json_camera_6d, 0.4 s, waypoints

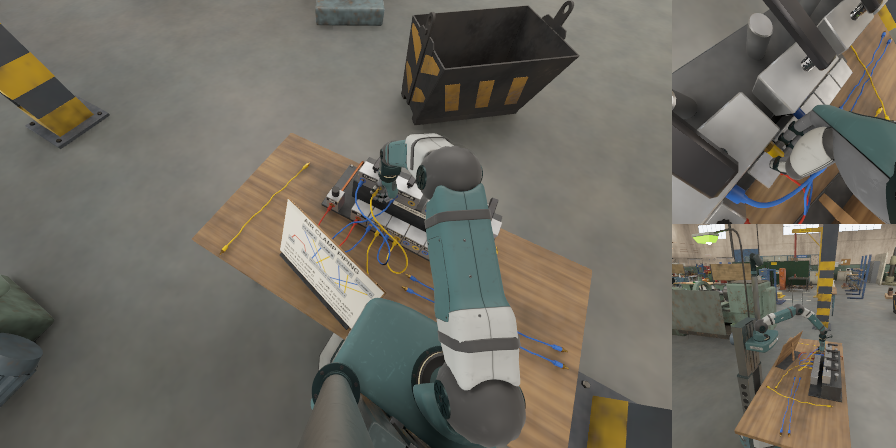R 152 -116 971, -52 16 84, 69 65 30, 8, tips 14 34 124, 22 59 125, 4 56 125. Base. Head 34 63. Camera 1811, 0 -45 -89
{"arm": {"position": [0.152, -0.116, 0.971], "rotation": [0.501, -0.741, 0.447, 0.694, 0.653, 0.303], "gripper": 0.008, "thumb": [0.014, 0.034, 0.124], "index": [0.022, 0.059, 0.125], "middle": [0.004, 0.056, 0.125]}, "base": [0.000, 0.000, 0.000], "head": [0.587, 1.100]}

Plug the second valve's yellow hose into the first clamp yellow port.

{"arm": {"position": [0.154, -0.124, 0.973], "rotation": [0.515, -0.747, 0.419, 0.687, 0.653, 0.320], "gripper": 0.000, "thumb": [0.018, 0.058, 0.115], "index": [0.020, 0.043, 0.119], "middle": [0.004, 0.048, 0.122]}, "base": [0.000, 0.000, 0.000], "head": [0.585, 1.100]}
